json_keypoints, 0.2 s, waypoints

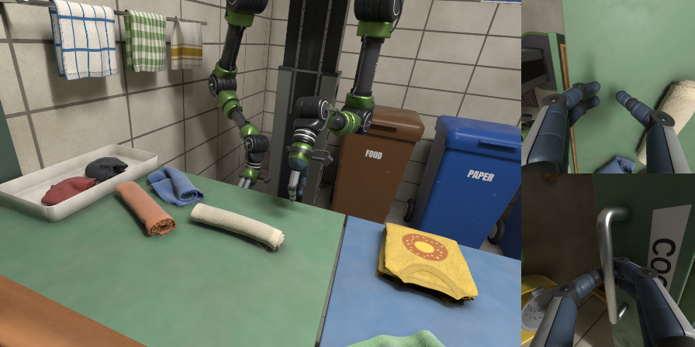R 281 -114 687, 76 0 -65, 65 0 76, 0, tips 0 -4 143, 12 1 145, -12 2 144. L 449 123 875, -1 0 -100, 100 0 -1, 22, tips 0 20 146, 12 -19 147, -12 -19 146. Base. Camera 1179 264 1273, -86 -29 -43, -36 93 8
{"right": {"points": [189.6, -113.3, 764.8, 274.4, -113.7, 679.3, 287.4, -113.8, 694.6], "thumb": [0.0, -3.8, 142.6], "index": [11.5, 0.7, 144.6], "middle": [-11.5, 1.8, 143.9]}, "left": {"points": [449.6, 122.5, 995.4, 469.8, 122.8, 875.3, 427.9, 123.0, 875.5], "thumb": [0.0, 19.9, 145.7], "index": [11.5, -19.3, 146.9], "middle": [-11.5, -19.0, 146.4]}, "base": [0.0, 0.0, 0.000]}

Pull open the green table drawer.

{"right": {"points": [166.8, -113.7, 769.8, 248.6, -113.8, 681.4, 262.1, -114.0, 696.1], "thumb": [0.0, 18.6, 128.3], "index": [11.5, -17.7, 133.6], "middle": [-11.5, -14.6, 134.3]}, "left": {"points": [449.2, 122.6, 995.6, 469.3, 122.9, 875.5, 427.6, 123.1, 875.7], "thumb": [0.0, 19.4, 145.2], "index": [11.5, -19.8, 146.9], "middle": [-11.5, -19.2, 146.4]}}
